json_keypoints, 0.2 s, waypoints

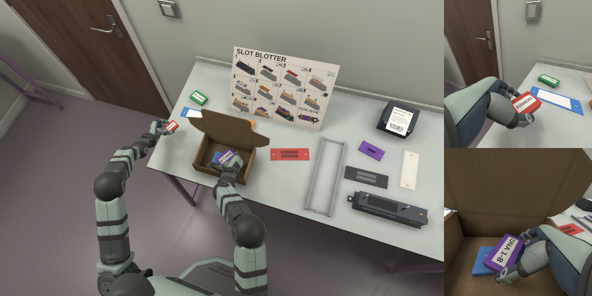R 620 61 39, 31 54 -79, 86 -50 0, 55, tips 13 -6 104, 13 85 105, 5 38 53, -9 36 47. L 677 351 77, 56 -53 -64, -68 -73 1, 25, tips 12 -12 104, 12 -63 105, 5 -38 53, -9 -36 46. Base. Camera 219 -181 1184, 35 23 -91, 33 -94 -11
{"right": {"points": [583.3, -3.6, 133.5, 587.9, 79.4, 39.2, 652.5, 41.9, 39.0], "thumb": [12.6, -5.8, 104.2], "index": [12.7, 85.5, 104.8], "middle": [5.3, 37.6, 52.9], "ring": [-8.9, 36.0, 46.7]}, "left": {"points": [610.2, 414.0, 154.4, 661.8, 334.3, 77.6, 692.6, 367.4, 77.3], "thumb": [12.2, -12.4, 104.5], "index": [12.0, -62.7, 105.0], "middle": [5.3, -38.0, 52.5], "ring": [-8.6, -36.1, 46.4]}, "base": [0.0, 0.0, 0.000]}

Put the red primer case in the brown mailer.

{"right": {"points": [583.3, -3.6, 133.3, 588.1, 79.2, 38.9, 652.2, 41.9, 38.7], "thumb": [12.6, -6.2, 104.7], "index": [12.7, 85.7, 105.0], "middle": [5.3, 37.6, 52.8], "ring": [-8.9, 36.0, 46.6]}, "left": {"points": [610.1, 413.8, 154.6, 666.9, 339.8, 77.8, 687.2, 361.6, 77.5], "thumb": [12.6, -21.4, 103.6], "index": [13.1, -53.6, 103.4], "middle": [5.3, -38.0, 52.4], "ring": [-8.5, -36.2, 46.3]}}
